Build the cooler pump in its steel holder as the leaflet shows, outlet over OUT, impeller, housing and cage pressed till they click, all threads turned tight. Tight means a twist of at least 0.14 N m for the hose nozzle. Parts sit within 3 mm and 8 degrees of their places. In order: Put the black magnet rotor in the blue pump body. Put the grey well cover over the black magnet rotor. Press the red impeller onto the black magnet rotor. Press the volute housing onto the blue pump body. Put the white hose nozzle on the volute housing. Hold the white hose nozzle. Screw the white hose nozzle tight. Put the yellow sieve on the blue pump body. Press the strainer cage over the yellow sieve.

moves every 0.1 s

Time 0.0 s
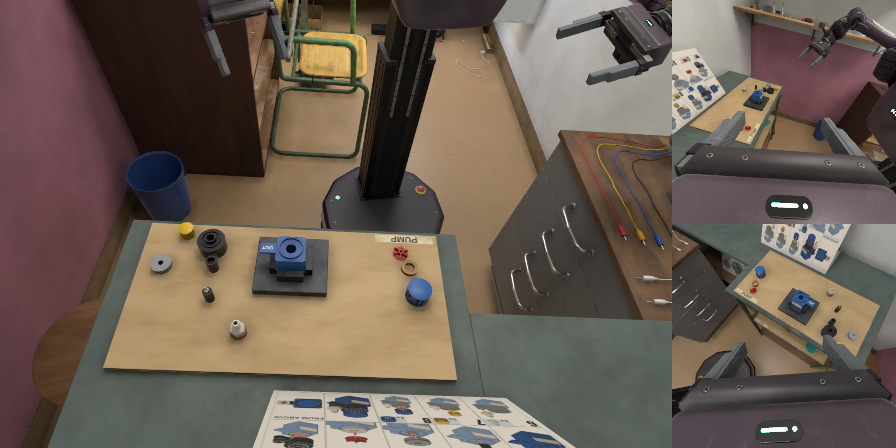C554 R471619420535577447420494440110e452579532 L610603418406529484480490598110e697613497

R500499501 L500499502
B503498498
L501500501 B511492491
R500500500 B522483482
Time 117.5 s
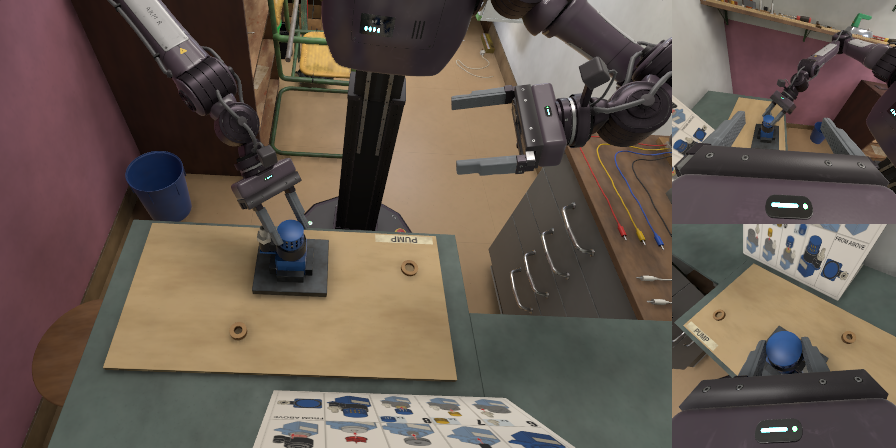C554 R491665358546571446424500435056e407589444 L550603363405529509506490599110e653613418

hold
R500498501
R500488501
R499476502500500500524
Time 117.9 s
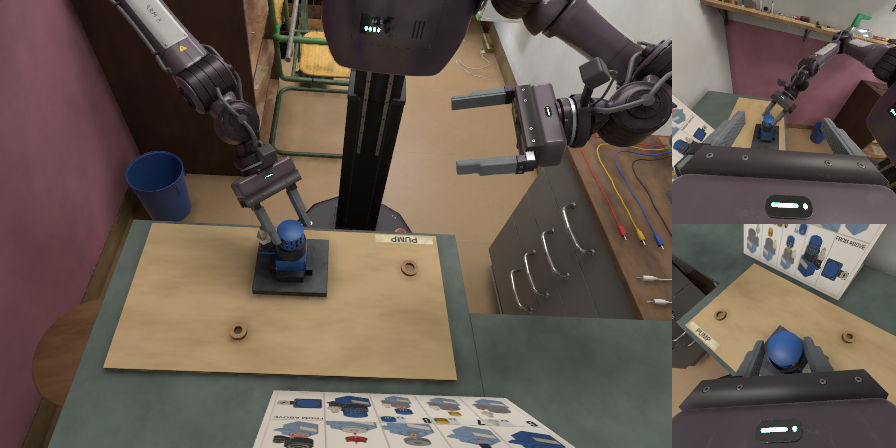C554 R491663358546571446424500435056e407588445 L550603363405529509506490599110e653613418

R494464507
R489458514
R484460519
R482467521
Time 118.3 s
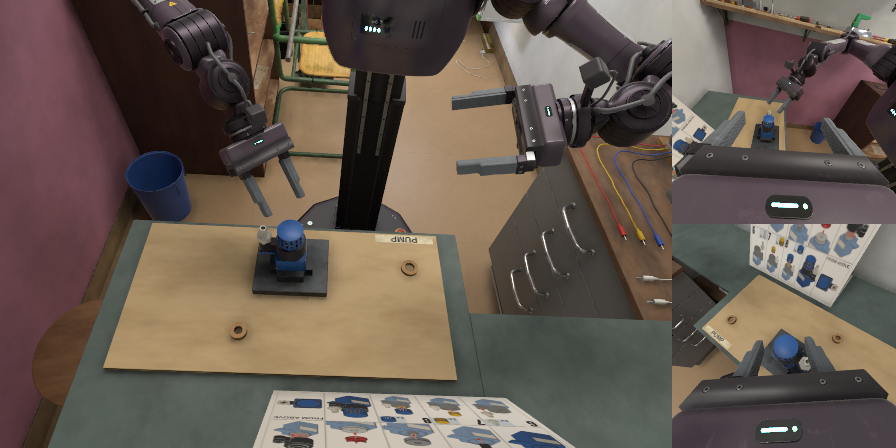C554 R487647363546571446424500435066e405588457 L550603363405529509506490599110e653613418

R485476517
R490484512
R495491506
hold
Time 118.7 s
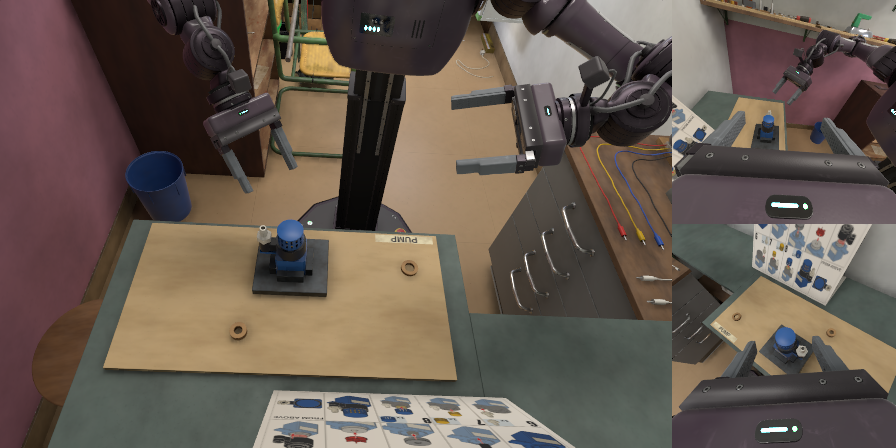C554 R482639369546571446424500435080e405590466 L550603363405529509506490599110e653613417

hold
hold
hold
hold
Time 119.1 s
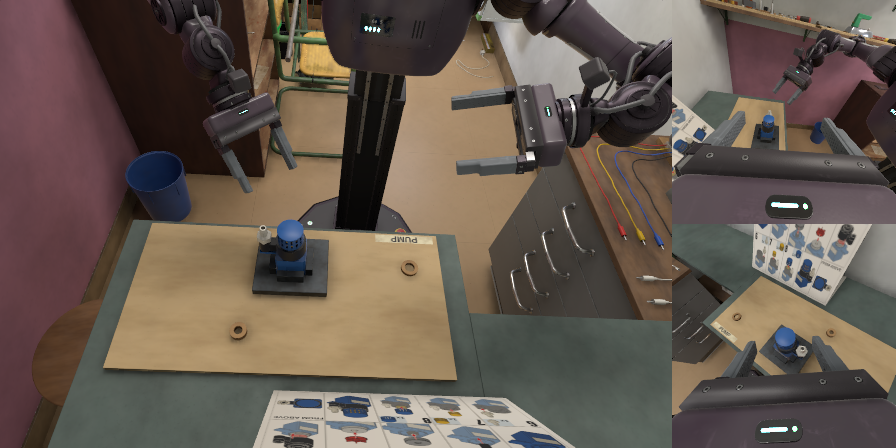C554 R482639369546571446424500435080e405590466 L550603363405529509506490599110e653613417

hold
hold
hold
hold
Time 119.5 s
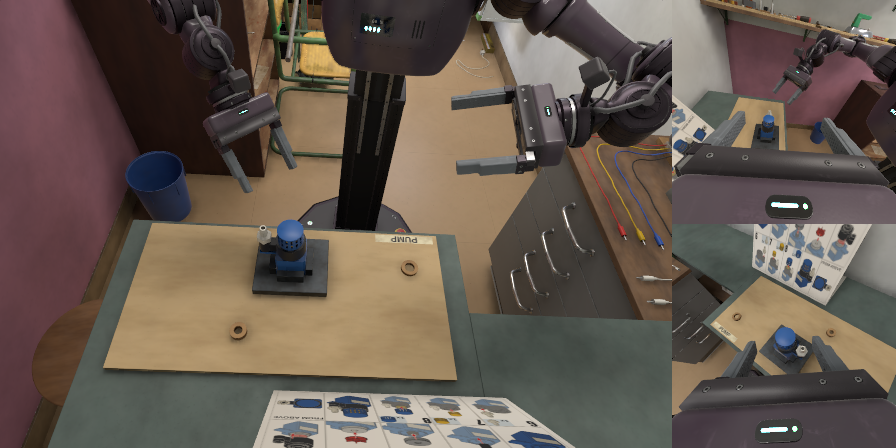C554 R482639369546571446424500435080e405590466 L550603363405529509506490599110e653613417

done
